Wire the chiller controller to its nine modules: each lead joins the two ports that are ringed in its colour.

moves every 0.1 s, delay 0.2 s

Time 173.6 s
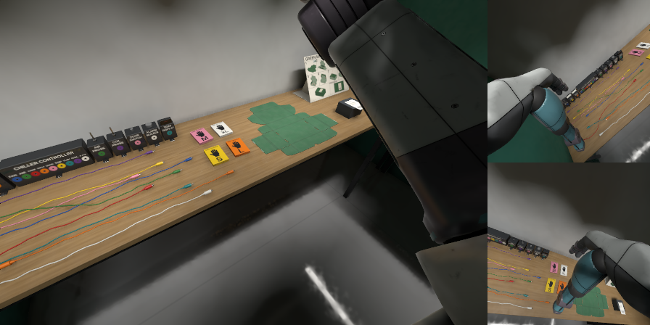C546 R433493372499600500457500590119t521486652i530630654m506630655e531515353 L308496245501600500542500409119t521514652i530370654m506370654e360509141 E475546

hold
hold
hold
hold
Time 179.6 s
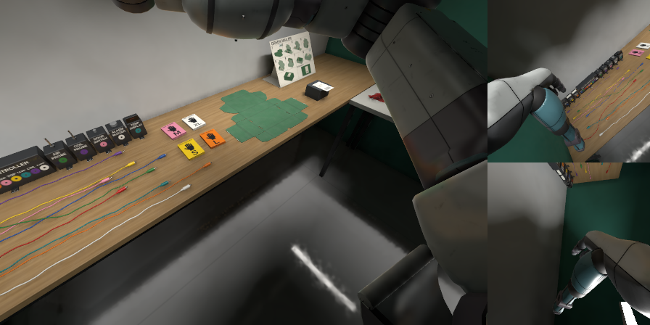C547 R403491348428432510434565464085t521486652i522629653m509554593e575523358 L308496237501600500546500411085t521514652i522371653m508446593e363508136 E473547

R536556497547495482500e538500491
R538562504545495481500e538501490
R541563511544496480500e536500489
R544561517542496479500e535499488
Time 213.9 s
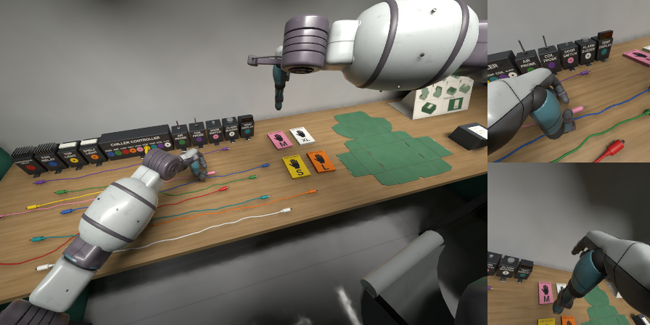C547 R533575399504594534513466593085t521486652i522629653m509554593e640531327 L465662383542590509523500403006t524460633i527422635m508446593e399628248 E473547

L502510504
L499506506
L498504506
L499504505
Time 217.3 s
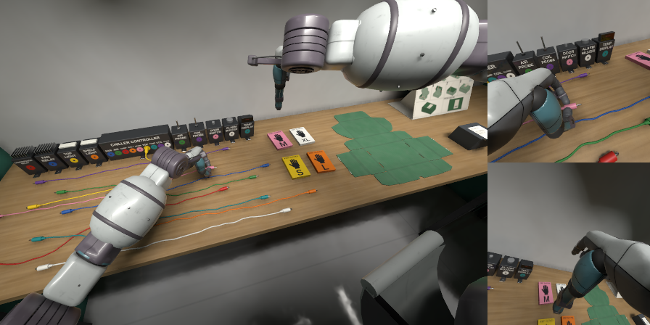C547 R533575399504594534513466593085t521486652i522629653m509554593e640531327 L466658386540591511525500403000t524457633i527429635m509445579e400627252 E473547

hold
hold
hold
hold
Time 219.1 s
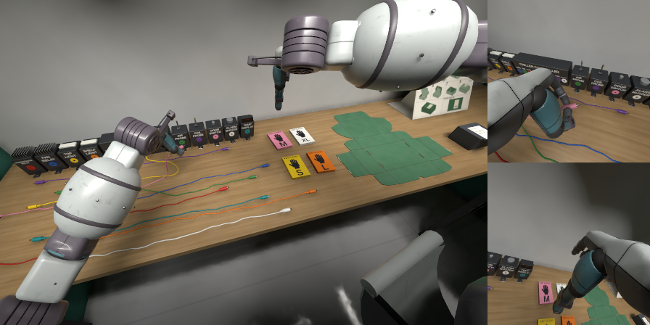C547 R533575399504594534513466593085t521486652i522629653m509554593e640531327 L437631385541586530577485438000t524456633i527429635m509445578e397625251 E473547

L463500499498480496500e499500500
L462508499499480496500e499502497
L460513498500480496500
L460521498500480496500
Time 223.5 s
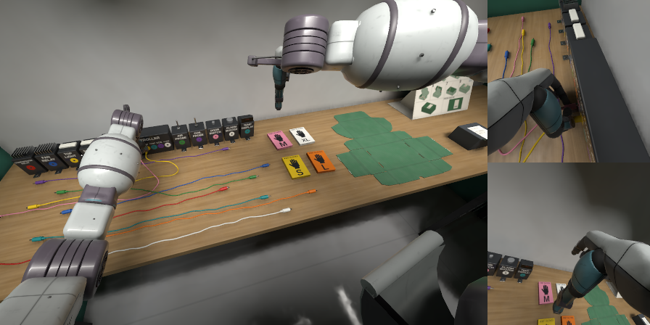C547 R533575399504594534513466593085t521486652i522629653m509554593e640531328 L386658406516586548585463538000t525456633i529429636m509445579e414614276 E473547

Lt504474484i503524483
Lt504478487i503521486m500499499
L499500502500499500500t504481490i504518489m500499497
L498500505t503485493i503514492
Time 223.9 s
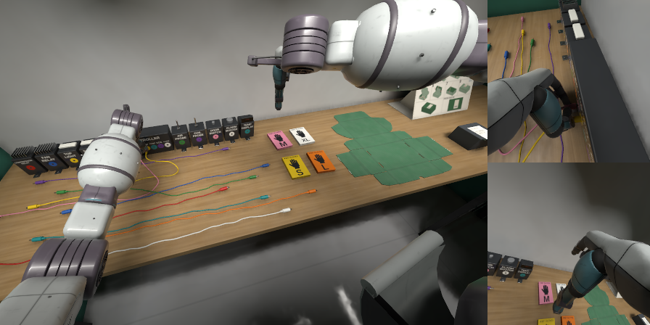C547 R533575399504594534513466593085t521486652i522629653m509554593e640531327 L386658406517586548585463538000t524456633i527430636m509444579e414614277 E473547

L498500508t503486493m500500499
L498500510t504483491i503516490m500500501
L498500509t505481489i501519488
L498500507t506478487i501521485
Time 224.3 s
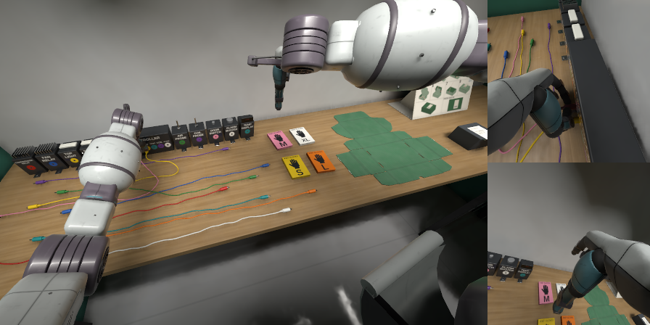C547 R533575399504594534513466593085t521486652i522629653m509554593e640531328 L385658408516586548584463539000t523455633i531429636m509444577e415612279 E473547

L498500507t507476486i502524484
Lt509474484i504526481m500501501
L500501505
Lt510474484
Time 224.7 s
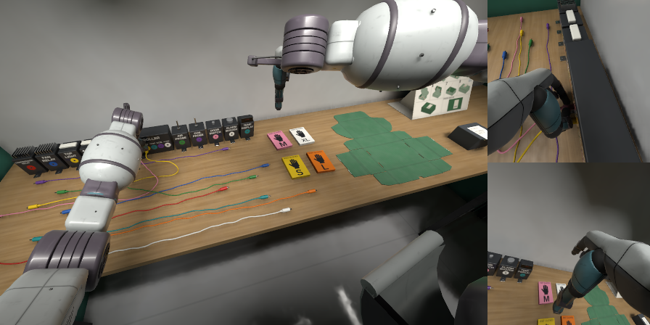C547 R533575399504594534513466593085t521486652i522629653m509554593e640531328 L384658409516586548585463538000t520455633i528429636m509444578e415611280 E473547

hold
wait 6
L500501503t506486493i502514492
L501501501t500501500i500501500
L501501500i500499500
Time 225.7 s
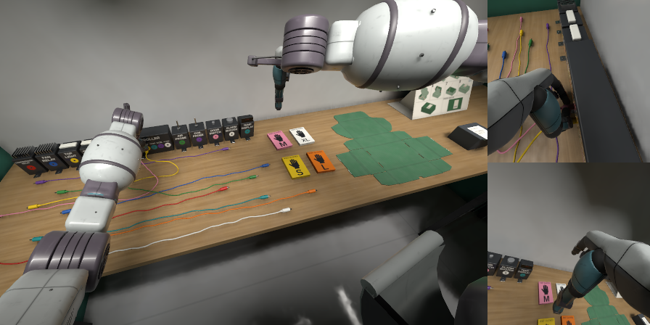C547 R533575399504594534513466593085t521486652i522629653m509554593e640531328 L385658409516586548585463538000t520455633i528429636m509444578e415611280 E473547

L501500500t500501500
L501497499t500501500i500499500
L500492495t500501500i500499500
L500483489t500505500i499495500m500500501e489504491
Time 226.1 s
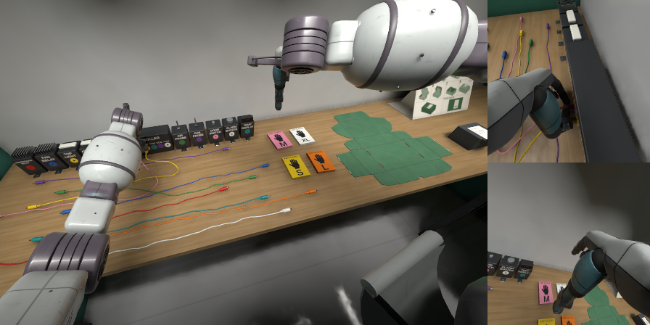C547 R533575399504594534513466593085t521486652i522629653m509554593e640531327 L385658408516586548585463538000t520456633i528427637m509444578e415611279 E473547

L501474483t502504500i499494498m500501507
L509466475500502500500t503503500i499496499m500502509
L520464471500504501500t503501500m500502509
L533471478501509503500i500501500m500500507e487511480
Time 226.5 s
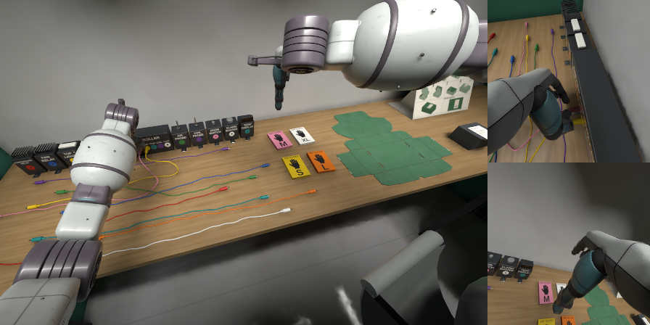C547 R533575399504594534513466593085t521486652i522629653m509554593e640531327 L386648402516586548585463538006t522460633i527422635m509446584e410615273 E473547

L544482490501515505500m500499505e479499485
L549493500501519506500e479493491
L548499505501520505500t501500500m500500502e490497496
L548501507501520505500m500500501e500502499
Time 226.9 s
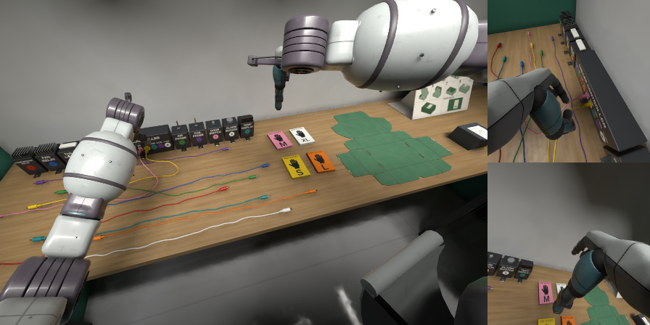C547 R533575399504594534513466593085t521486652i522629653m509554593e640531328 L402639396518586547593469521006t523461633i527422635m509446592e403616267 E473547

L548500507502520505500e504503500
L549499508502520506500e505503501
L547499507502519506500e506502503
L548501507502519505500e506501503
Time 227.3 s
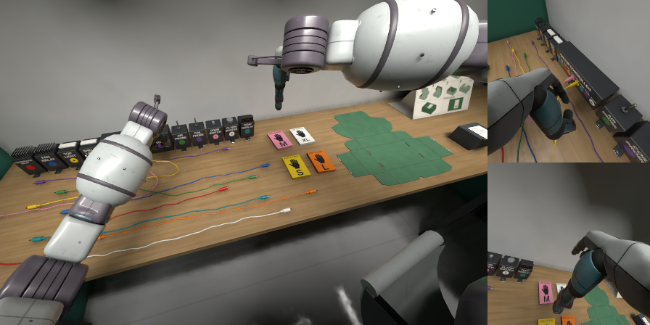C547 R533575399504594534513466593085t521486652i522629653m509554593e640531327 L422639399524587543597477494006t524461633i527422635m509446593e405617267 E473547

L547500508503519505500e506500504
L548500508502520505500e507499505
L548501507502520506500e508499507
L547499508502519506500e508498508
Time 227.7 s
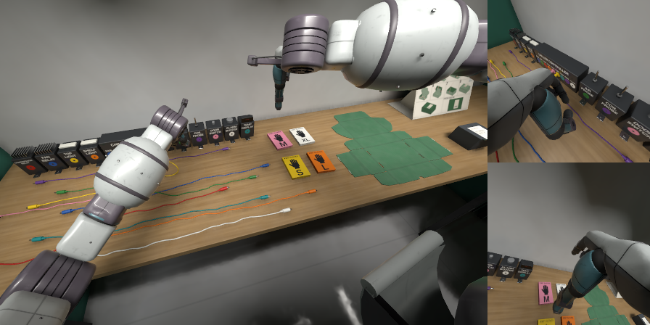C547 R533575399505594534513466593085t521486652i522629653m509554593e640531327 L442640402527588538593485467006t524461633i527422635m509446593e407617269 E473547

L547500508503519506500e509498508
L548503509503519505500e510497509
L547508511502519505500e512496510
L539518515502516504500e515499511
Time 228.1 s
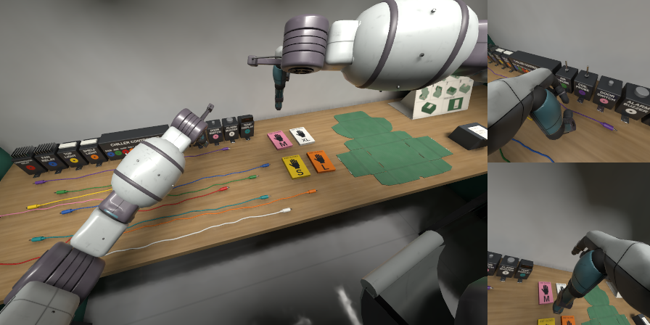C547 R533575399504594534513466593085t521486652i522629653m509554593e640531328 L464640406529590533580496440006t524461633i527422635m509446593e411616273 E473547

L530527518502512503500e517501509
L517535519501506502500e518504507
L507536519e517504505
L500533515
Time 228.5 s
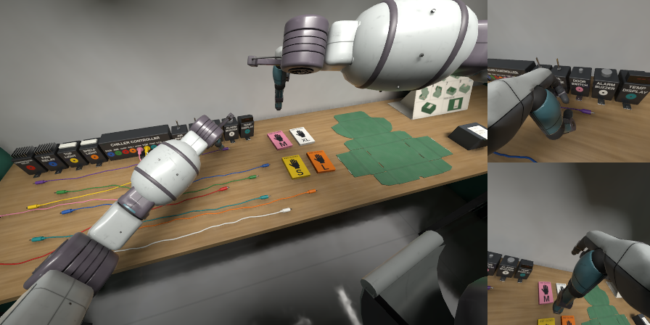C547 R533575399504594534513466593085t521486652i522629653m509554593e640531327 L475650412529591530571500429006t524461633i527422635m509446593e418615278 E473547

L499523511
L498512505
L499505502
hold
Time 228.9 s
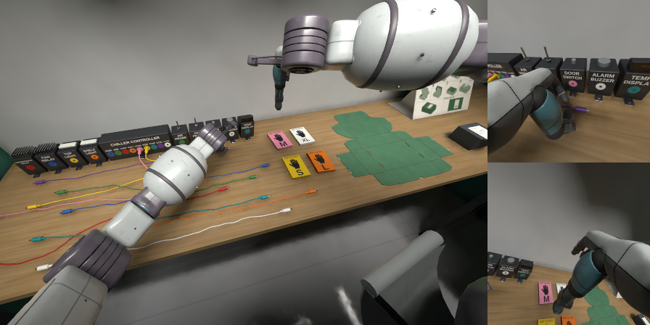C547 R533575399504594534513466593085t521486652i522629653m509554593e640531327 L475660416530591529571500429006t524461633i527422635m509446593e423617279 E473547

L500500500
hold
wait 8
L503502503500502500500t500502500i499498500
L506504506500503500500
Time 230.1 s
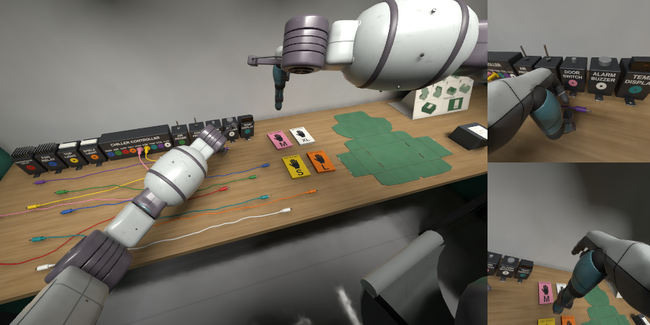C547 R533575399504594534513466593085t521486652i522629653m509554593e640531327 L475660417529591530571500429006t524461633i527422635m509446593e423617279 E473547

L509506510500504500500
L510509511500504500500
L510510510500504500500
L508512508500503500500
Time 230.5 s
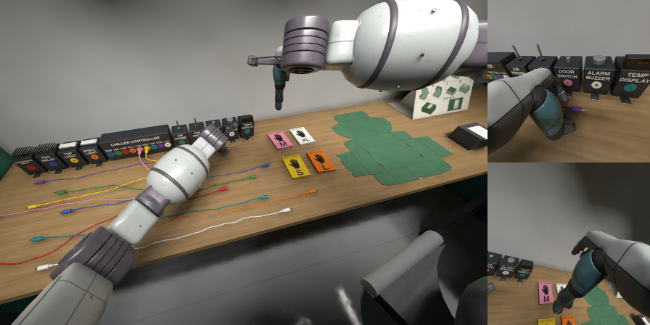C547 R533575399504594534513466593085t521486652i522629653m509554593e640531327 L478662420531591528567500426009t524463633i526420635m509446593e426616281 E473547

L504511505
L501510501
L501507499
L500506500
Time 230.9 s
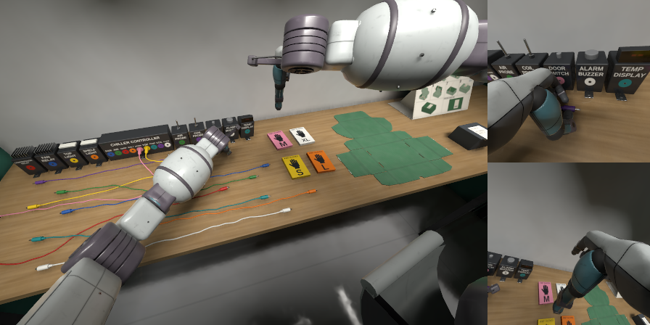C547 R533575399504594534513466593085t521486652i522629653m509554593e640531327 L480667422532591527565500424009t524463633i526420635m509446593e430616282 E473547

Le498498501
Lt500500501
hold
hold
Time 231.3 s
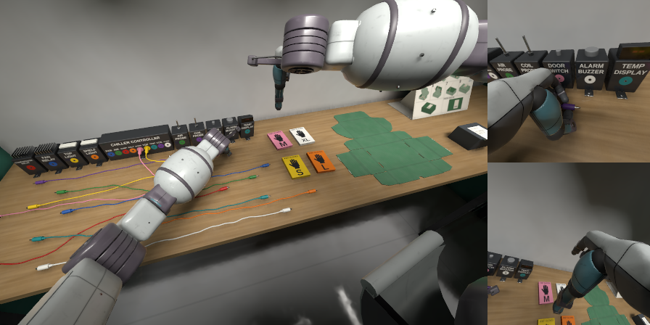C547 R533575399504594534513466593085t521486652i522629653m509554593e640531328 L480667422532591527565500424009t524463633i526421635m509446593e429615283 E473547

Li500501500
Lt500499501i500502500
Lt500496501i501505500
Li501505500
Li501505500
L499503500500500500500t499497500i500505500
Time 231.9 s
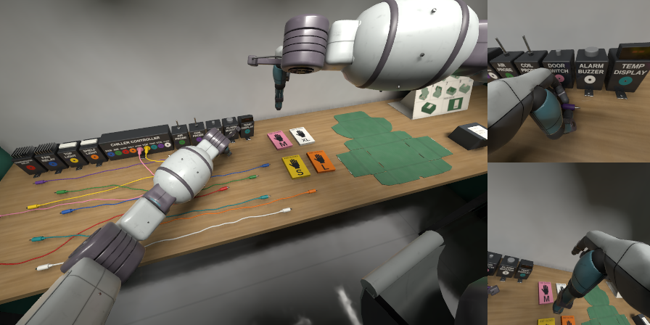C547 R533575399504594534513466593085t521486652i522629653m509554593e640531328 L480667422532591527565500424004t525460633i527425635m509446593e429615283 E473547

Li500505500
L499503501t499501500i500501500
L499503501t500495497i501505496m500500498
Lt500489494i502510493m500501496
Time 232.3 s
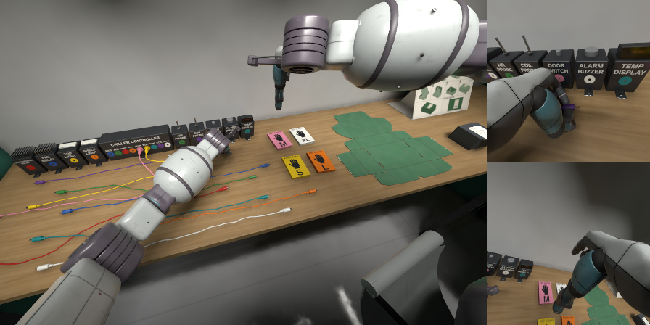C547 R533575399504594534513466593085t521486652i522629653m509554593e640531328 L481667422532591527565500424002t525459633i527428636m509446593e429615283 E473547

Lt501485493i503513492
Li502512494m500500496
Lt501486494i502513494m500500496
Lt501486494m500500496
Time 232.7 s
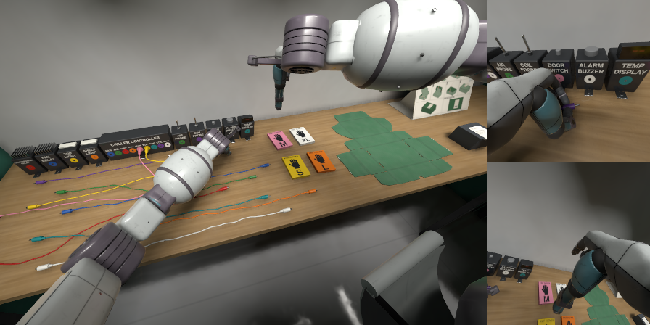C547 R533575399504594534513466593085t521486652i522629653m509554593e640531327 L481668422532591527565500424000t525457632i528430633m509447588e429615283 E473547

Lt501485494m500500496
Lt501485493m500500496
hold
L500501500i503513493m500500497
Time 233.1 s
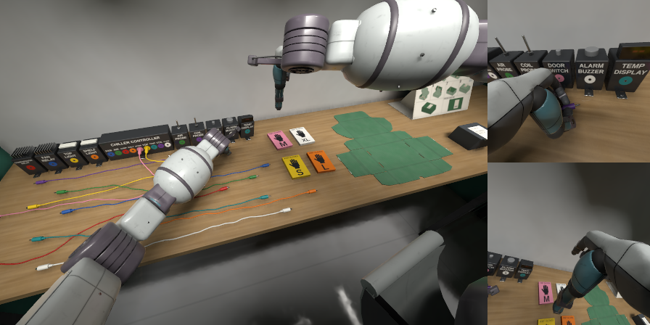C547 R533575399504594534513466593085t521486652i522629653m509554593e640531328 L480667422532591527565500424000t525457632i527430634m509446583e429615283 E473547

L500497498
L501491495m500499498
L502483492t500487494i500512494m500499498
L503476489t501491496i499508497m500499498
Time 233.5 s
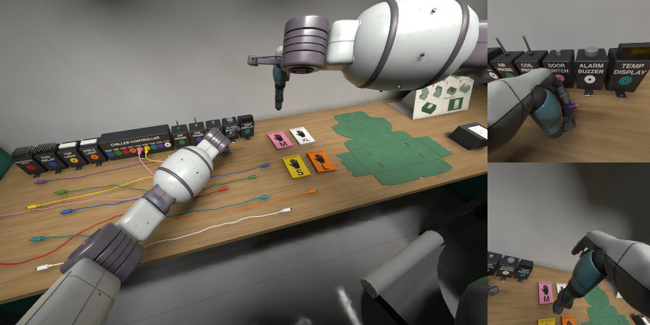C547 R533575399504594534513466593085t521486652i522629653m509554593e640531327 L481666421532591527565500424000t525457633i530430634m509446580e428616282 E473547

L503472487t501494497i499505498m500499498
L504473487t501493497i500506497m500499499e488497497
L503484492t501492496i500508496e492496499
L501495497t501490495i501509495
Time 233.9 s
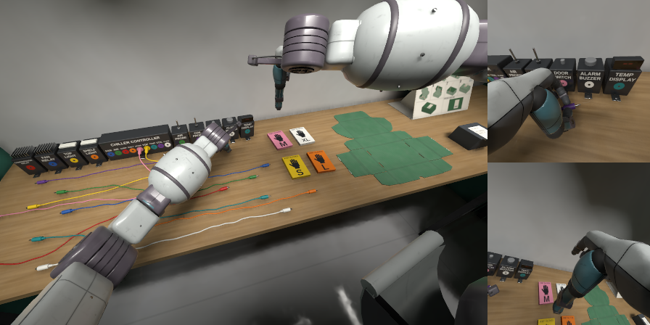C547 R533575399504594534513466593085t521486652i522629653m509554593e640531327 L482656416532591528565500424000t524457633i528430635m509445578e424616280 E473547

Lt501491496i501508496
Lt501494497i501505497
hold
hold
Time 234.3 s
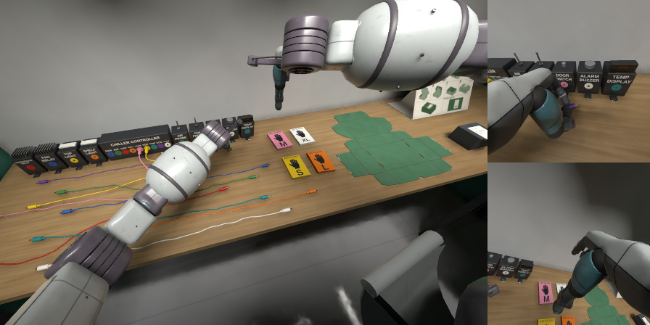C547 R533575399504594534513466593085t521486652i522629653m509554593e640531327 L482654415532591527565500424000t524457633i527430635m509444578e423615280 E473547

L497495498500496499500
L494490496499492497500
L490484494498487495500
L487480492497483494500
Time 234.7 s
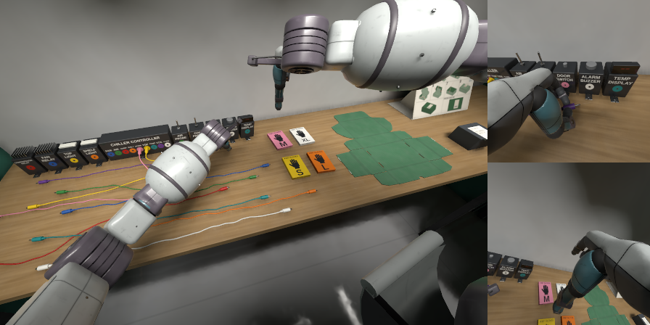C547 R533575399504594534513466593085t521486652i522629653m509554593e640531327 L480652414532590529570498429000t525457633i527430635m509444578e423615280 E473547

L486477490497481494500t501492497i501507497
L486477490497480494500t502491496i502509496e504499503
L486480491498480494500t502489495i502510495e504498503
L485483491498481495500t502488494i503512494
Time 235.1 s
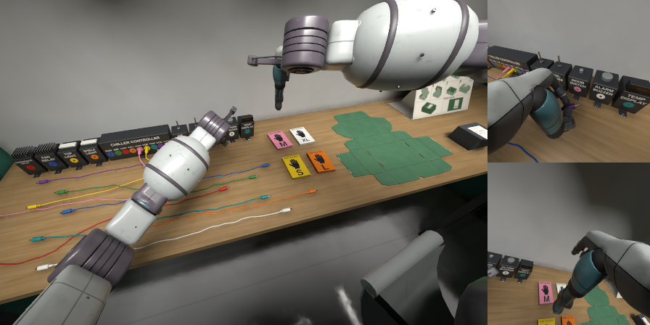C547 R533575399504594534513466593085t521486652i522629653m509554593e640531327 L475644411532588534584489447000t525457633i527430635m509444578e424616280 E473547

L484489490498481495500t501486493i502513493
L484494489499480494500i502514492
L483501489500480494500t502484492i502515492
L482507489500480494500
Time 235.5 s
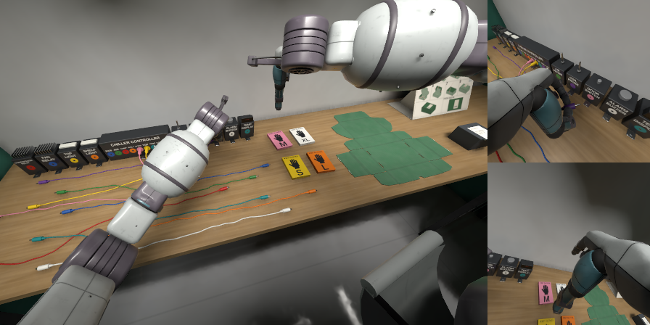C547 R533575399504594534513466593085t521486652i522629653m509554593e640531327 L469639407530586541594481472000t525457633i527430635m509444578e426618279 E473547

L481515489501480494500e505513491
L482522490501480494500e505514490
L482528496500481494500e509511493
L484531504498482494500t502485493i503513493e509500502
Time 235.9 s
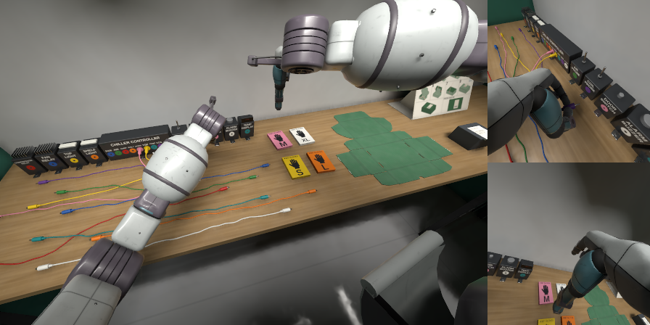C547 R533575399504594534513466593085t521486652i522629653m509554593e640531327 L461643403525583550596472499000t525457633i527431635m509444578e429623275 E473547

L487532515495484494500t501486493e503481518
L490531523492486494500e500466531
L493519525492490495500t502484492i501515491e501463532
L494508519494494496500e502468525
